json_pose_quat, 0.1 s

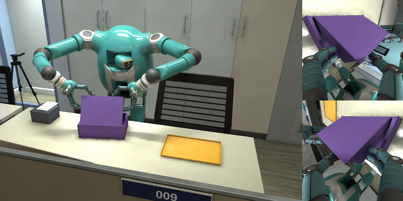R 521 -81 180, -18 73 -66, 20 -63 -75, 77, tips 0 -48 146, 12 47 147, -12 45 147. L 502 99 180, -3 -74 -67, -8 -67 74, 76, tips 0 48 145, 12 -46 147, -12 -45 146. Base. Camera 1747 442 762, -90 -13 -41, -15 99 2
{"right": {"position": [0.521, -0.081, 0.180], "rotation": [0.408, -0.903, -0.129, 0.039], "gripper": 0.077, "thumb": [0.000, -0.048, 0.146], "index": [0.012, 0.047, 0.147], "middle": [-0.012, 0.045, 0.147]}, "left": {"position": [0.502, 0.099, 0.180], "rotation": [0.407, 0.913, -0.040, 0.002], "gripper": 0.076, "thumb": [0.000, 0.048, 0.145], "index": [0.012, -0.046, 0.147], "middle": [-0.012, -0.045, 0.146]}, "base": [0.000, 0.000, 0.000]}

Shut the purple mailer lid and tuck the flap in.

{"right": {"position": [0.508, -0.085, 0.167], "rotation": [0.366, -0.923, -0.122, -0.008], "gripper": 0.060, "thumb": [0.000, -0.043, 0.146], "index": [0.012, 0.044, 0.147], "middle": [-0.012, 0.043, 0.147]}, "left": {"position": [0.487, 0.101, 0.169], "rotation": [0.365, 0.929, -0.032, 0.045], "gripper": 0.060, "thumb": [0.000, 0.046, 0.146], "index": [0.012, -0.041, 0.147]}}
